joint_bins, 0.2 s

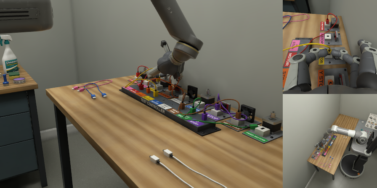R joints -8 77 -20 79 -61 -81 140, 698 157 66, 18 79 -59, 98 -18 6, 8, tips 0 -18 158, 30 95 177, 0 14 161, -30 95 177. Torso joints 968. Base. Camera -84 -749 378, 57 76 -31, 80 -60 -1

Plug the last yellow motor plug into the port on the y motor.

128 130 128 127 129 130 126 0 128 128 128 128 128 128 128 128 128 128 128 128 128 128 128 128
